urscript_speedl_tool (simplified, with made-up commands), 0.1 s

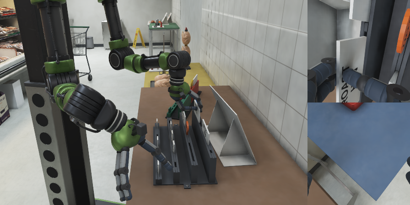R -24 409 536, 42 81 -40, -69 0 -72, 126, tips 0 -75 146, 12 74 147, -12 74 147. L 164 464 1069, 56 83 -1, -83 56 -2, 0, tips 0 -11 134, 12 -23 150, -12 -23 150. Base. Camera 622, -1 37 93, 100 2 0

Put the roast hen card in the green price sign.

right: speedl(in_tool([0.000, 0.000, 0.000, 0.00, 0.00, 0.00]), a=5)
right: rq_move(0)
right: set_thumb([0.000, 0.000, 0.000])
right: set_index([0.000, 0.000, 0.000])
right: set_middle([0.000, 0.000, 0.000])
left: speedl(in_tool([-0.185, 0.034, -0.091, 0.08, 0.11, 0.15]), a=5)
left: rq_move(254)
left: set_thumb([0.000, 0.000, 0.000])
left: set_index([0.000, 0.000, 0.000])
left: set_middle([0.000, 0.000, 0.000])
set_base([0.000, 0.000, 0.00])
